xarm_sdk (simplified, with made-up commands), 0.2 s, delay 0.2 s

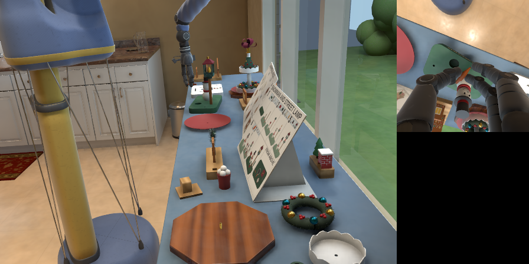R 634 74 149, 4 -6 -100, 22 97 -5, 13, tips 0 -14 177, 15 29 178, -15 15 178. Base. Camera -253 -1685 570, 43 83 -35, 87 -48 -8
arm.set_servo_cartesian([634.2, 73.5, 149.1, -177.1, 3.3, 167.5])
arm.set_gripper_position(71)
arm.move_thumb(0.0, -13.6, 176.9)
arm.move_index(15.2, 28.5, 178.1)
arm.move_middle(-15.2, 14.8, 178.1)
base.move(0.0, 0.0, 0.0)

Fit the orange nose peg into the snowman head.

arm.set_servo_cartesian([675.7, 103.2, 128.6, -177.7, 3.4, 173.1])
arm.set_gripper_position(0)
arm.move_thumb(0.0, -10.9, 175.8)
arm.move_index(15.2, 28.1, 178.0)
arm.move_middle(-15.2, 10.0, 176.3)
